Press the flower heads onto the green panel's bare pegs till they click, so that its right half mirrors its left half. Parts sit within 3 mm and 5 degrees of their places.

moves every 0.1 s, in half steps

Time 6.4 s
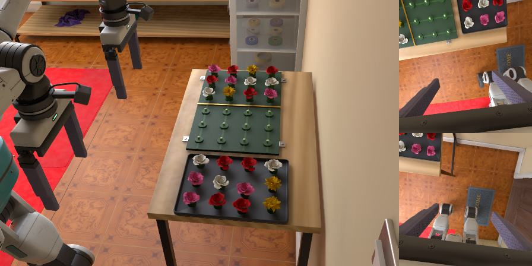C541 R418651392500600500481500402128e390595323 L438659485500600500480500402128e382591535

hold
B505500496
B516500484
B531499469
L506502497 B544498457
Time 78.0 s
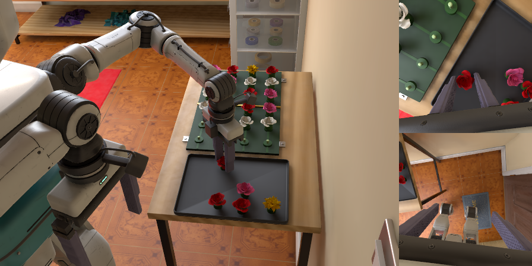C541 R446651355500600500454500411128e400595296 L497719462500600500550500413040e448637517

L500484500
L500466500
L499440504
L496422511
L489434539500500502492
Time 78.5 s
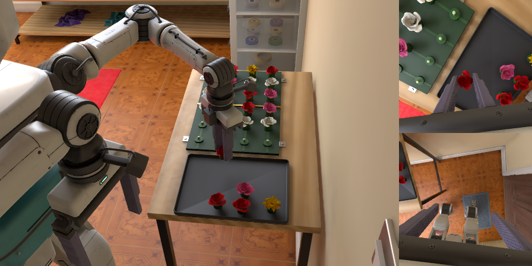C541 R446651355500600500454500411128e400595296 L497707463501600500550499413035e446631519

L478458569
L471480588e435384514
L470492593e430404508
L472498594
L471502597500500500504
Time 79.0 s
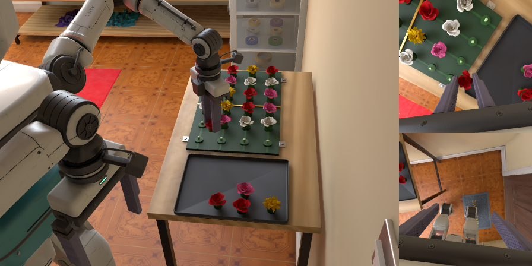C541 R446651355500600500454500411128e400595296 L490701486500600499550499413034e430605522

L471502597
L472502592
L477520575
L483540552
L491546528
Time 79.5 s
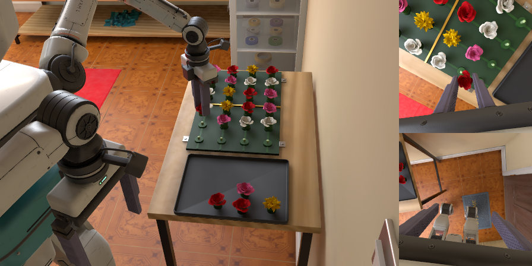C541 R446651355500600500454500411128e400595296 L483705508500600499550499413034e420599522

L498542511
L500526502
L500510500502500500490
L500500498500500500490
L500500498500500500490
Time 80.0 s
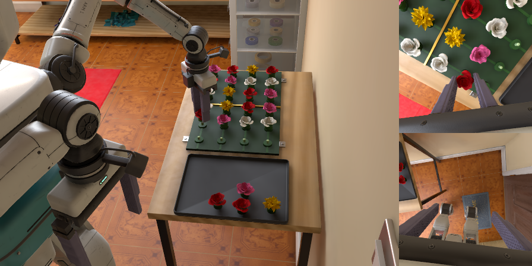C541 R446651355500600500454500411128e400595296 L482711509500600499550500413040e422601522

L500500500
hold
hold
hold
L500506500500498500500
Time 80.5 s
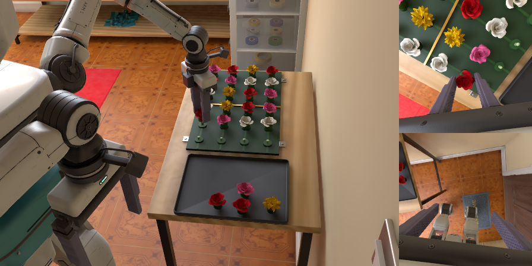C541 R446651355500600500454500411128e400595296 L482712509500600500550500413044e422601522

L500512500
L500516500
L500516500
L500514500
L500514500
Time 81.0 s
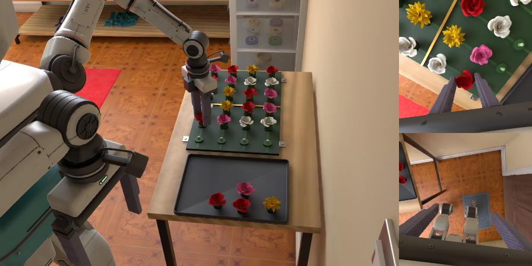C541 R446651355500600500454500411128e400595296 L482716509500600500550500414044e424603523

L500514500
L500514500
hold
L500510500502500500500
L500502500
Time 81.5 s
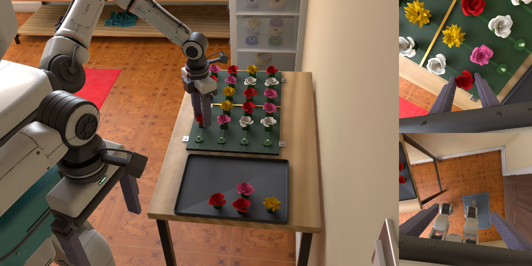C541 R446651355500600500454500411128e400595296 L482717509501600499550499414045e424603523

L500494500
hold
hold
hold
hold
L500500500500500500500
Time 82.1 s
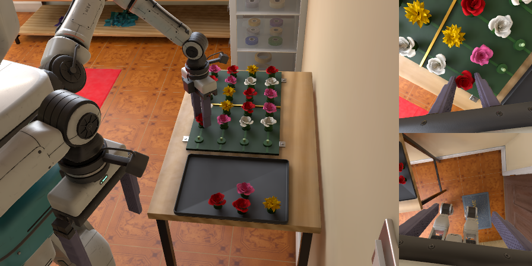C541 R446651355500600500454500411128e400595296 L482717509501600499550499414045e424603523

hold
hold
hold
L500500500502500500515
hold
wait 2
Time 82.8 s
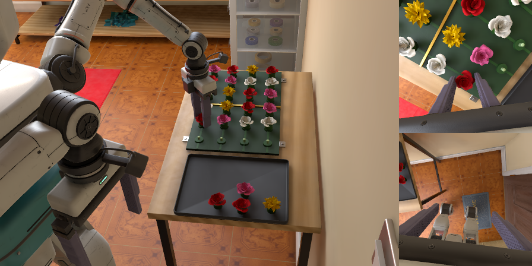C541 R446651355500600500454500411128e400595296 L482717509501600499550498414048e424603523

hold
hold
L498492500
L498470500502500502500
L501448496
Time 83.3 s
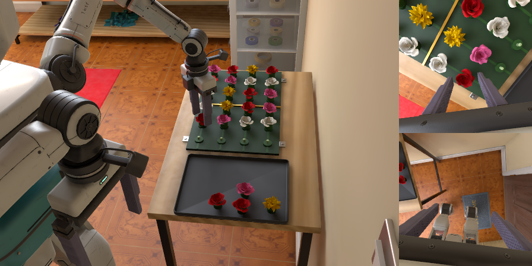C541 R446651355500600500454500411128e400595296 L482712509500600500550500414060e423601522

L503430485
L504432465
L506460434500502500500
L508488411500504502500
L509500403
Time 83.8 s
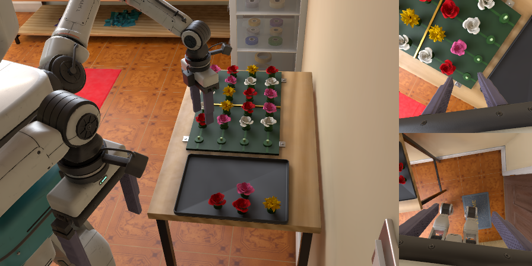C541 R446651355500600500454500411128e400595296 L484701493500600501549501413060e422598521

L511502401498502500500
L511502401498504500500
L509504401500504500500
L511504401500504500500
L511502401
